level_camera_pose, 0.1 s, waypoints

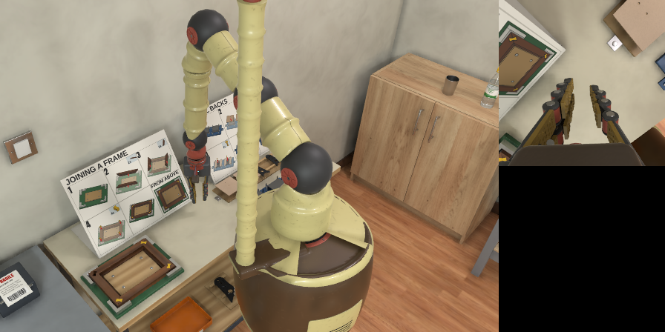R -153 1211 1290, 1 100 7, 100 -1 6, 25. Base. Camera 1299, 2 64 77, 100 -3 0
R462803572501600507600499506025 B500500500

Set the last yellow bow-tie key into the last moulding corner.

R464803597501599512600498509025
